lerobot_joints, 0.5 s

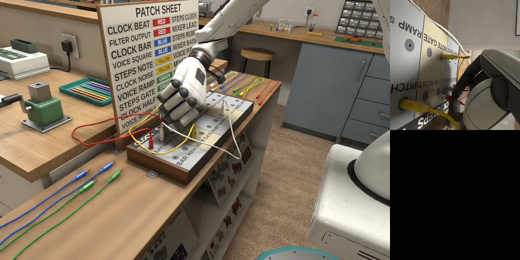R joints 14 30 106 -98 -90 10, 596 88 67, 51 51 -70, -71 70 0, 0, tips 24 52 155, 26 77 157, 9 64 89, -14 61 80, -31 59 72. Torso joints 459. Base. Camera 234 579 421, 40 -76 -51, -87 -50 6
{"j1.pos": 13.8, "j2.pos": 30.4, "j3.pos": 105.6, "j4.pos": -97.8, "j5.pos": -90.1, "j6.pos": 10.4, "grip.pos": 0, "thumb_x.pos": 24.1, "thumb_y.pos": 52.3, "thumb_z.pos": 154.8, "index_x.pos": 26.2, "index_y.pos": 76.6, "index_z.pos": 156.7, "middle_x.pos": 9.2, "middle_y.pos": 64.1, "middle_z.pos": 88.7, "ring_x.pos": -14.2, "ring_y.pos": 60.9, "ring_z.pos": 79.5, "little_x.pos": -31.1, "little_y.pos": 59.5, "little_z.pos": 72.2, "t1.pos": 459.1, "forward.pos": 0.0, "left.pos": 0.0, "turn_left.pos": 0.0}

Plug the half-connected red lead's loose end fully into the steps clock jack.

{"j1.pos": 14.3, "j2.pos": 30.2, "j3.pos": 106.2, "j4.pos": -98.0, "j5.pos": -90.2, "j6.pos": 9.8, "grip.pos": 0, "thumb_x.pos": 24.3, "thumb_y.pos": 56.4, "thumb_z.pos": 152.7, "index_x.pos": 27.6, "index_y.pos": 71.6, "index_z.pos": 153.7, "middle_x.pos": 9.2, "middle_y.pos": 64.1, "middle_z.pos": 89.7, "ring_x.pos": -15.0, "ring_y.pos": 60.9, "ring_z.pos": 79.7, "little_x.pos": -30.8, "little_y.pos": 59.5, "little_z.pos": 72.7, "t1.pos": 459.1, "forward.pos": 0.0, "left.pos": 0.0, "turn_left.pos": 0.0}
